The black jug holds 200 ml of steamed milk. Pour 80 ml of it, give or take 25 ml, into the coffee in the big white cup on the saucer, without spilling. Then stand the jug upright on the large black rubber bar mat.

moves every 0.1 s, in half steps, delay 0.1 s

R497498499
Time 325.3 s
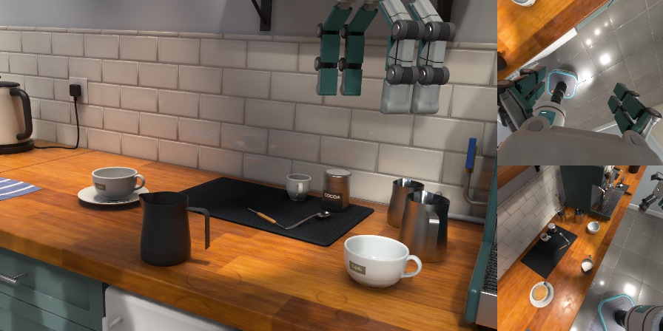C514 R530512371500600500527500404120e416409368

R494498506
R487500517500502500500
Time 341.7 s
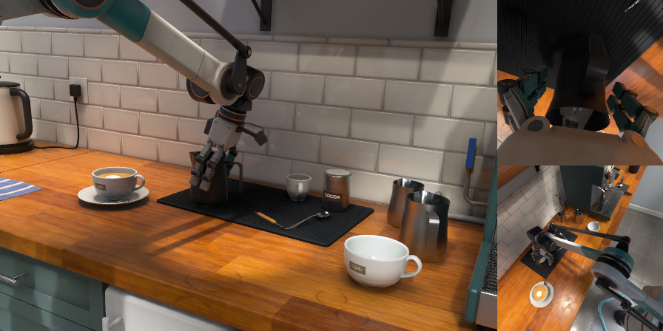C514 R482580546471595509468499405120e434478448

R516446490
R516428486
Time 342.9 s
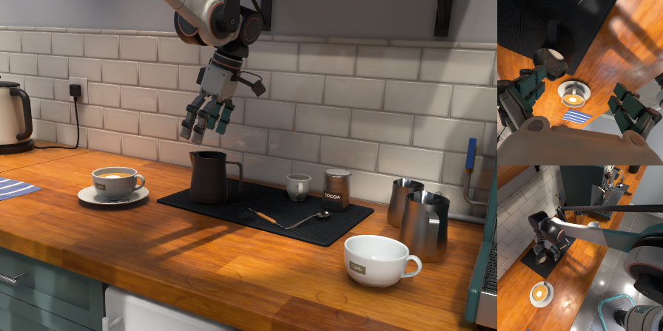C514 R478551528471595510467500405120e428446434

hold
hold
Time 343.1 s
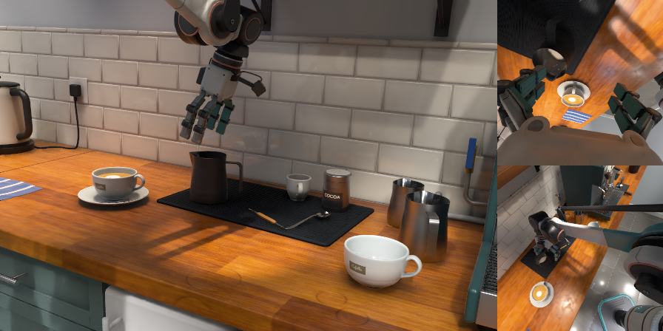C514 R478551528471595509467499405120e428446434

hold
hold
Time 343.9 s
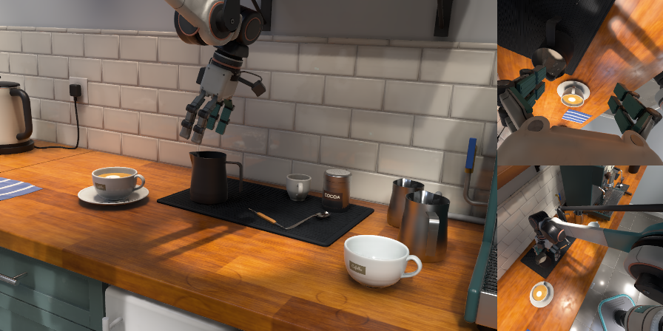C514 R478551528471595509468499405120e428446434

hold
hold
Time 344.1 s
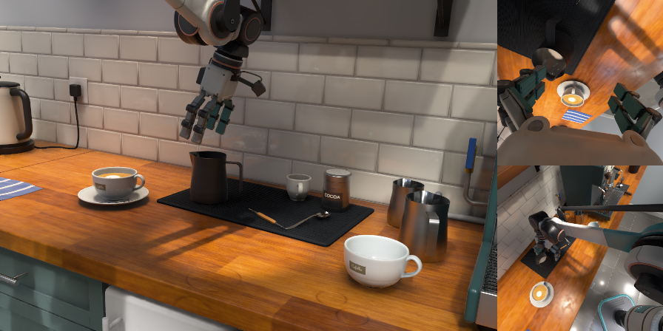C514 R478551528471595509468499405120e428446434

hold
hold
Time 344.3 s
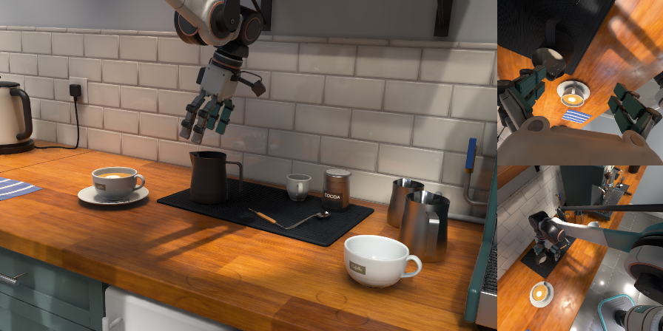C514 R478551528471595509468499405120e428446434

done
